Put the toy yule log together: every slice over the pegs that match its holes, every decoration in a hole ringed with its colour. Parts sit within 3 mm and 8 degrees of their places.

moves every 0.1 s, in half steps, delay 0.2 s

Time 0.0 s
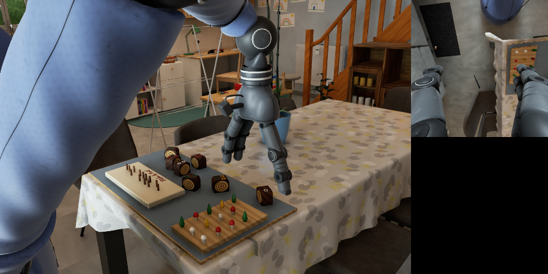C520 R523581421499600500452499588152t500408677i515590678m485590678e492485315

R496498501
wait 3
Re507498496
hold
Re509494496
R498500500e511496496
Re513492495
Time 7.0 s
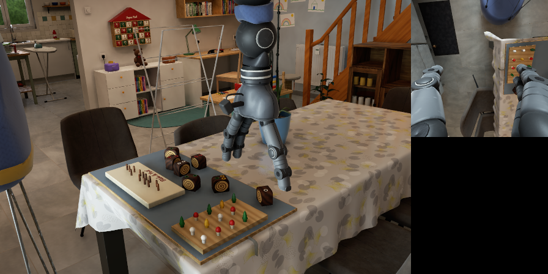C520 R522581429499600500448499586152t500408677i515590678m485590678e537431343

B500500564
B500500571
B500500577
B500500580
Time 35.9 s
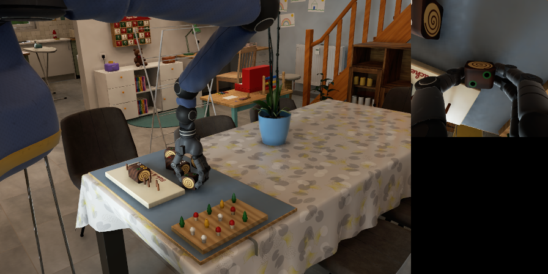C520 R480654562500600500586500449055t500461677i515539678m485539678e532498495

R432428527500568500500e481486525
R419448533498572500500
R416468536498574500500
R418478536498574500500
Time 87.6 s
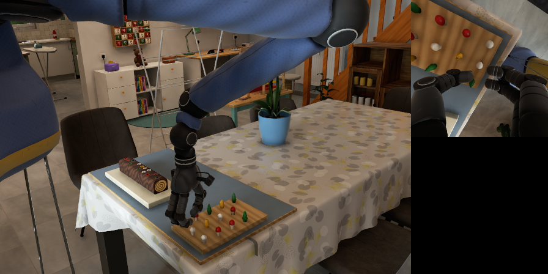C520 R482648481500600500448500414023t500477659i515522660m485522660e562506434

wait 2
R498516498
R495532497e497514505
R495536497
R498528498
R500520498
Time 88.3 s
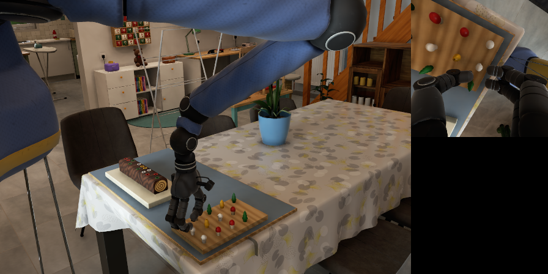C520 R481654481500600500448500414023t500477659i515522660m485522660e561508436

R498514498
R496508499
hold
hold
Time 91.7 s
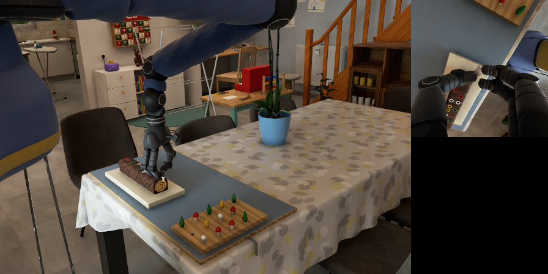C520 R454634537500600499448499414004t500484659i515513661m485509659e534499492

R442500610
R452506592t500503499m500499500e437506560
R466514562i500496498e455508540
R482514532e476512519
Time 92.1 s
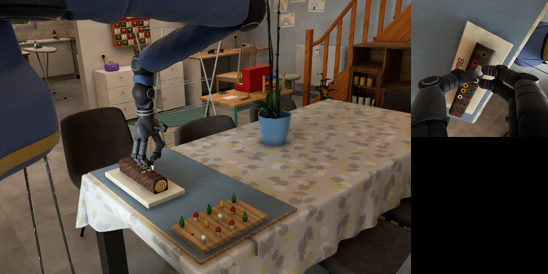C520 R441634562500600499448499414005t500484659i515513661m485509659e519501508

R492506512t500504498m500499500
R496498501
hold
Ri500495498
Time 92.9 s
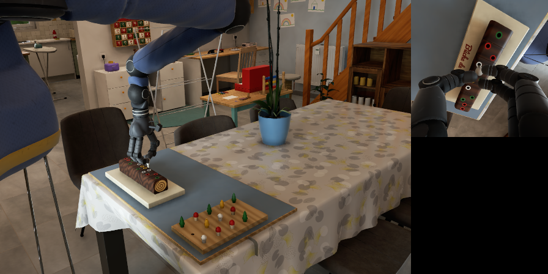C520 R438637568500600500448500414003t500484659i515513661m485508659e515502511

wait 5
R500504498
R502512498
R500514498
R498508500
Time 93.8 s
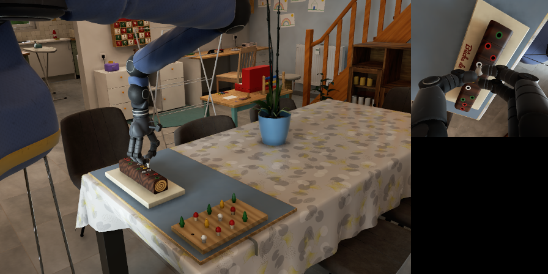C520 R439638568500600500448500414003t500484659i515513661m485508659e515503510

R496506501
R496506499
R498508498
R498510498
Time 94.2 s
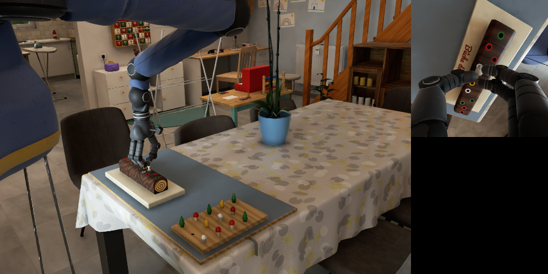C520 R438640568500600500448500414003t500484659i515513661m485508659e515505511

R498510498
R498508498
R498504500
hold
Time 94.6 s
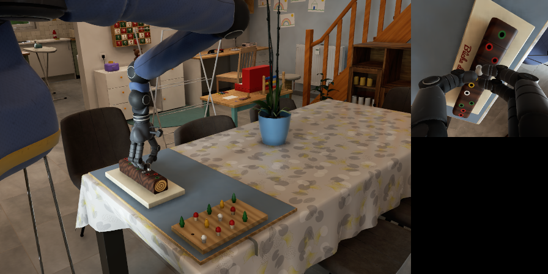C520 R438643568500600500448500414003t500484659i515513661m485508659e514506511

hold
hold
R498498498t500502499i500497499
Rt500499500i500499500
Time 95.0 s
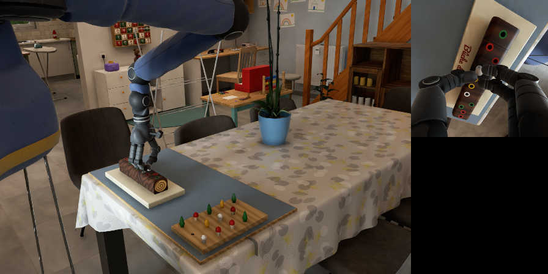C520 R438643568500600500448500414003t500484659i515513661m485508659e514506511

Rt500498500i500502500m500502500
Rt500497500i500503500m500503500
R498496498t500496500i500505500m500505500
R498490498t500493500i500508500m500511501
R498472500m500511501
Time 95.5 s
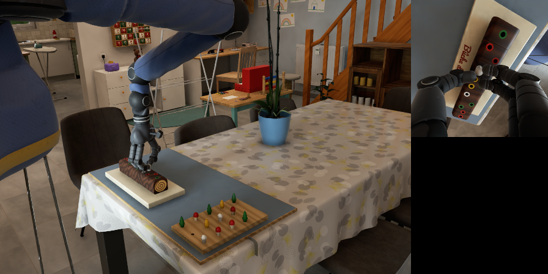C520 R438643568500600500448500414010t500481659i515516661m485511659e514506511

R500448498t500497499i500505499
R507418486i500502499m500504500
R516400468e539440473
R536416439500498500500e558442453
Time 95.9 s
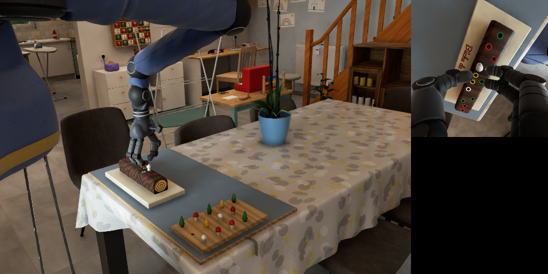C520 R439634567500600500448500414023t500476658i515522660m485521660e517501509

R555450413
R568486396
R569508393
R568526396
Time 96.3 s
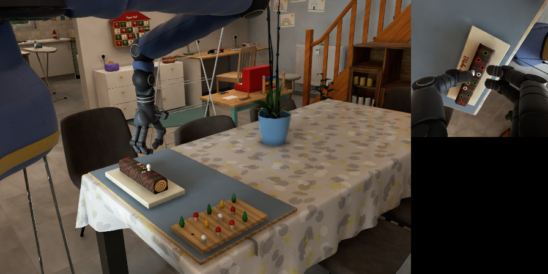C520 R450622551500600501449501414024t500476658i515522660m485522660e531492496

R566534396e564512409
R562536399
R564538398498498498500
R564540398
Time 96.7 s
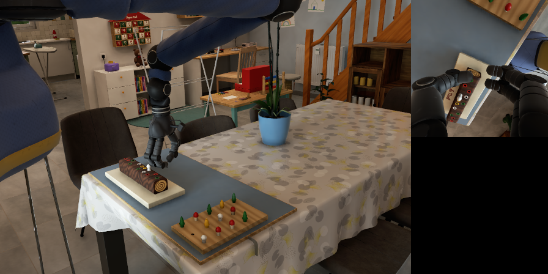C520 R464628530500600501449501414024t500476658i515522660m485522660e545495477

R566540398
R566538398500500500500e550514381
R566540398e544510380
R561540403e535514384
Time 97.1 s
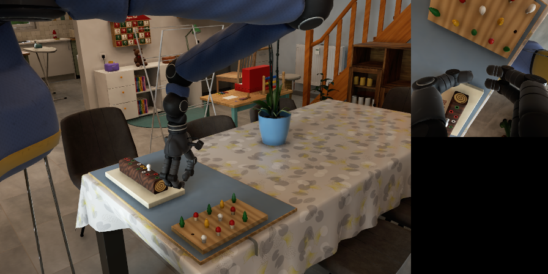C520 R479637509500600500450500414024t500476658i515522660m485522660e556499455

R555538413e528514392
R540536436e518514421
R524530460e510510451
R509516484
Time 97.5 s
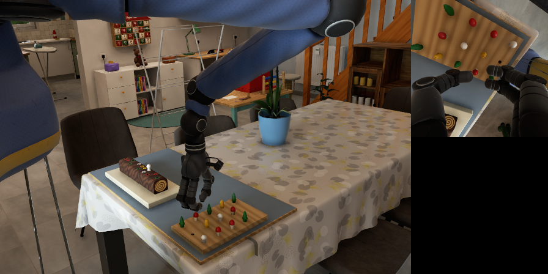C520 R491646491500600500450500414024t500476658i515522660m485522660e562502435

R501504496
hold
hold
hold
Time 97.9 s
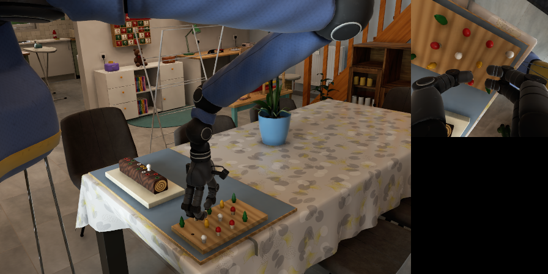C520 R492648490500600500450500414024t500476658i515522660m485522660e563502432

hold
hold
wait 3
R498498500
hold
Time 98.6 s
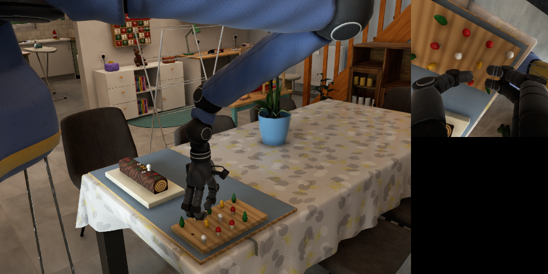C520 R492648490500600500450500414024t500476658i515522660m485522660e563502432

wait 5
R498516498
R497534497
R498540498
R498532500
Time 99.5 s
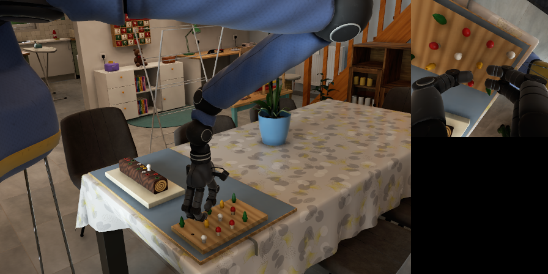C520 R492652489500600500450500414024t500476658i515522660m485522660e562505433

R498524498
R496518499
hold
R498502498
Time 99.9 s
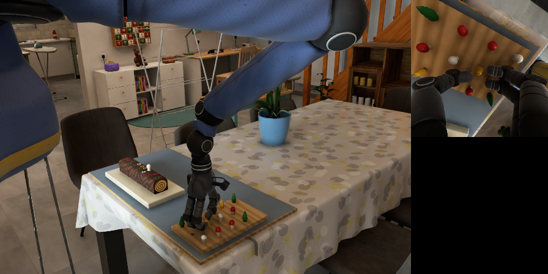C520 R492658489500600500450500414024t500476658i515522660m485522660e561508435

hold
hold
Rt500505500i500496500m500496500
Rt500506500i500495500m500495500
Ri500495500m500495500
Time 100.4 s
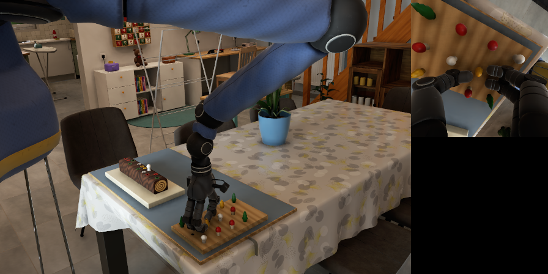C520 R492659489500600500450500414023t500476658i515522660m485522660e561509435

Rt500503500i500495500m500495500
Rt500503500i500495500m500495500
Rt500503500i500495500m500495500
Rt500503500i500495500m500495500
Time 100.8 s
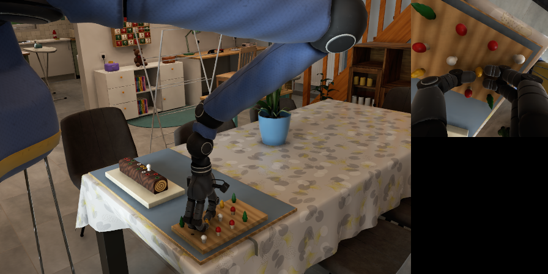C520 R492659489500600500450500414011t500482658i515516660m485515660e561509435

Rt500499500i500499500m500495500
Rm500495500
Rt500501499i500498499m500500499
Rt500504498i500497498m500500498
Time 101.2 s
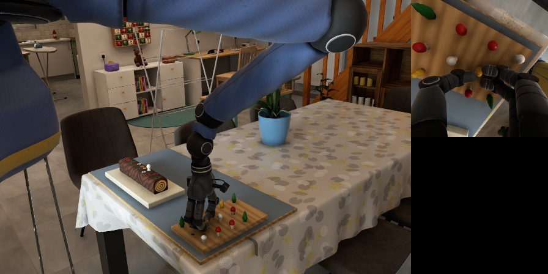C520 R492659489500600500450500414005t500483659i515513661m485509660e561509434

Rm500501499
R498496498i500497499m500499500
R498490498
R498482500
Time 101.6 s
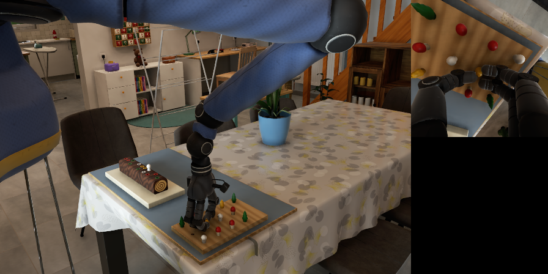C520 R492659489500600500450500414004t500485658i515513660m485509659e561509434

R498478500i500496498
R496472499t500503499
R494450501e506472491
R491426508e507458494
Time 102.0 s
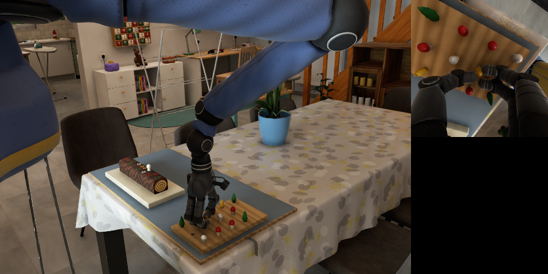C520 R493656489500600500450500414003t500485658i515512660m485508659e562507433

R473414536500504500500e500458527
R451416568500506500500
R434432594498508498500
R428450603498508498500
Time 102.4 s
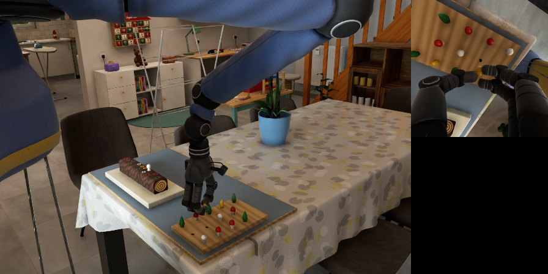C520 R489641494500600501448501414003t500485658i515512660m485508659e561499439

R425462608498508500500e453488626
R424466606500508500500e452484619
R422464606500510500500
R424466604500510500500
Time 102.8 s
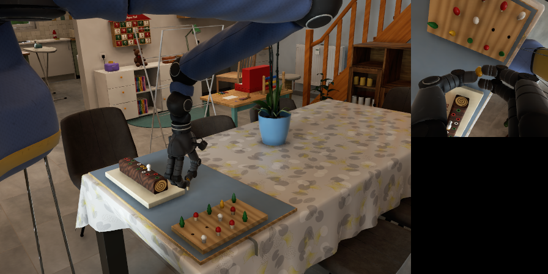C520 R475632516500600500444500417003t500485658i515512660m485508659e552496465

R424468604500510500500
R425468608502508500500e435492598
R424474606502508500500e430492595
R423480608502510500500e425498591
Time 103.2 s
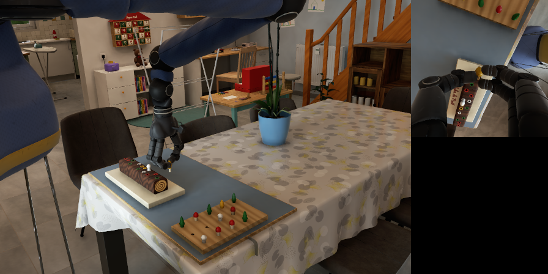C520 R459625538500600500438500422003t500485658i515512660m485508659e538494487

R424494606502510500500e422508586
R426508604502508500500
R434538592502506500500
R446562575502506500500
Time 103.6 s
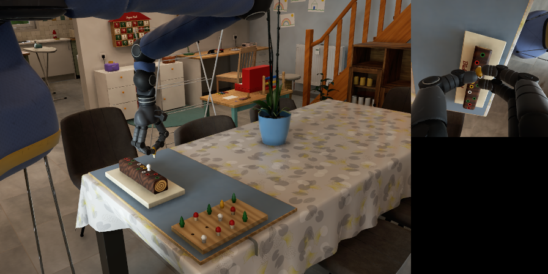C520 R443623561500600500433500426003t500485658i515512660m485508659e521495506

R468568542502506500500
R487552517
R498530500
hold
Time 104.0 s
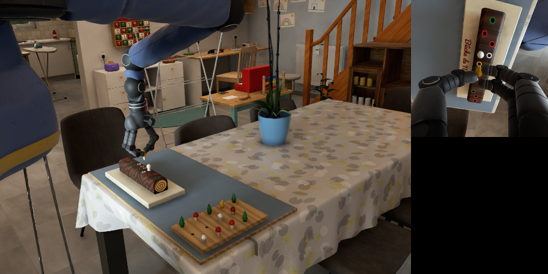C520 R434635574500600499430500429003t500485658i515512660m485508659e510504514

hold
hold
R498500498
hold
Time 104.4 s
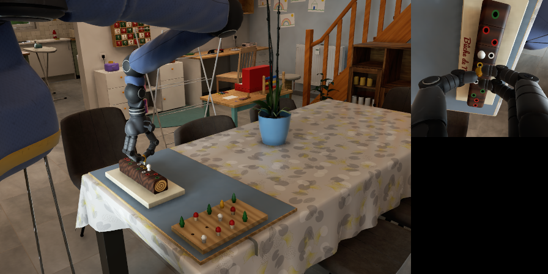C520 R434637574500600500430501429003t500485658i515512660m485508659e510505514

hold
hold
hold
hold
hold
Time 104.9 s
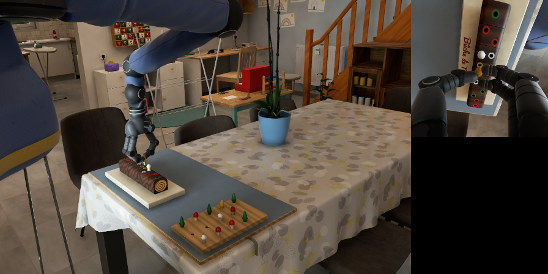C520 R434638574500600501430501429003t500485658i515512660m485508659e510505514

hold
hold
R497496497
hold
R498498498
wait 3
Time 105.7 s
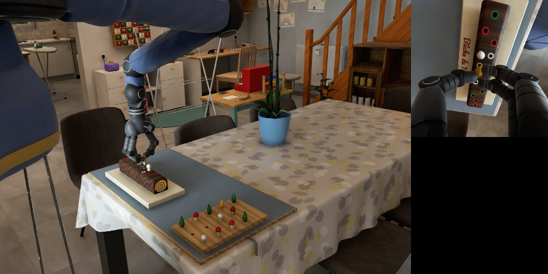C520 R434638574500600501430501429003t500485658i515512660m485508659e510505514

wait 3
R497504497
R499512496
R497512497
R496508501
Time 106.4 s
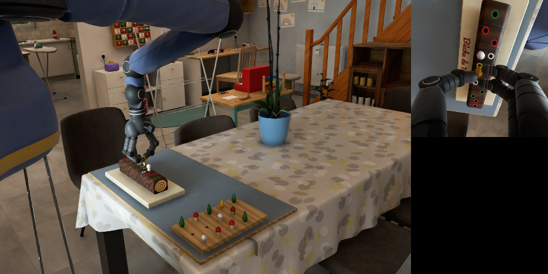C520 R434639573500600500430500429003t500485658i515512660m485508659e510506514

R496506501
R498506500e497500503
R498506500
R498508500
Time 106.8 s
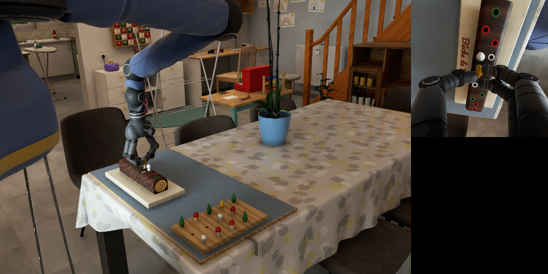C520 R434641573500600500430500429003t500485658i515512660m485508659e510507514

R498510498
R498510498
hold
hold
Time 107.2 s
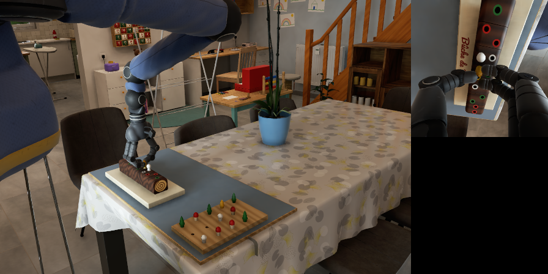C520 R434643574500600500430500429003t500485658i515512660m485508659e509508514

hold
R498498498
Rt500502500
Rt500501500i500499500
R498500498t500499500i500501500m500501500
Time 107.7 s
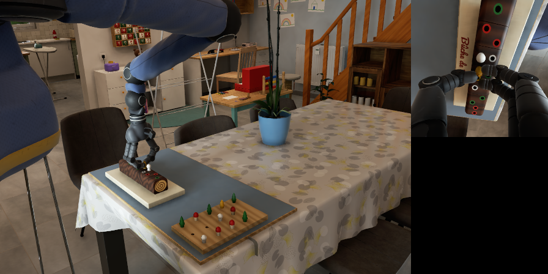C520 R434644574500600501430501429003t500485658i515512660m485508659e509508514

R498498498t500498499i500502500m500503500
Rt500496499i500503499m500504500
R498494498t500495500i500505500m500505500
R498490498t500492501i500508500m500511501
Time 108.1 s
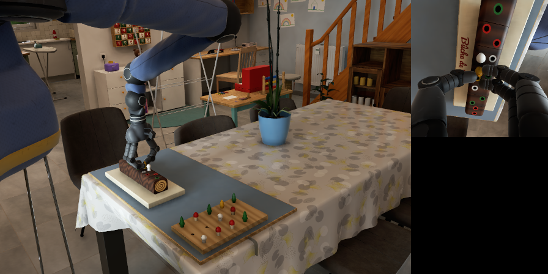C520 R434644574500600501430501429007t500483658i515514660m485510659e509508514

R498468498t500495501m500510501
R499442496t500498500
R513410485500498500500
R529396463498494500500
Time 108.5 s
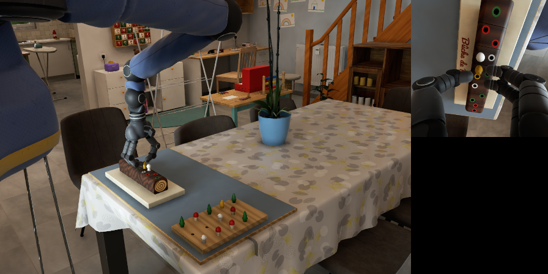C520 R434638573500600501430501429023t500476659i515522660m485521660e511505514

R554414435498492500500e570438446
R575450412498490500500
R587482400498488500500
R591502397498488500500
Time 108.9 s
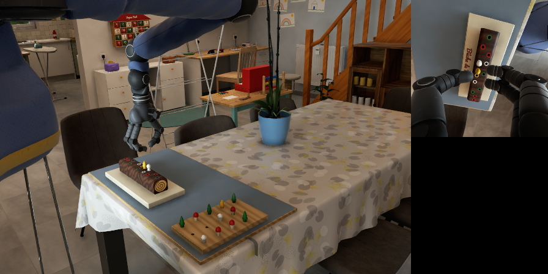C520 R445622562500600501433501425023t500477658i515522660m485522660e525493503

R589518397498488498500e576502404
R589526397498488498500e573504399
R585528400498488500500e567508394
R589532397498488500500e567512384
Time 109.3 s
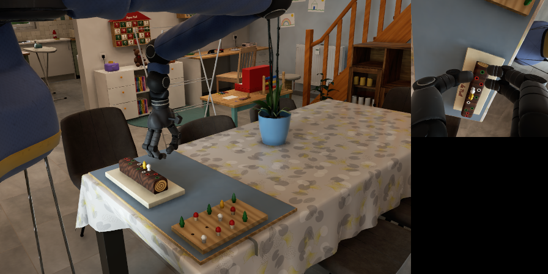C520 R464624541500600501440501420023t500477658i515522660m485522660e542492483

R589530397500488500500e562510378
R587530398500488500500e555510376
R587532398500488498500e553506372
R586536402500490498500e541510377
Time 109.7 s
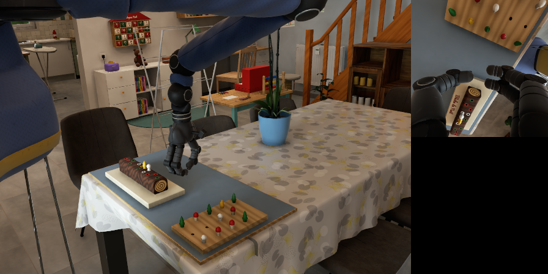C520 R483631520500600501448500415023t500477658i515522660m485522660e555494458

R579550410500490500500e531518385
R569560420498492500500
R546558445500494500500
R521548473
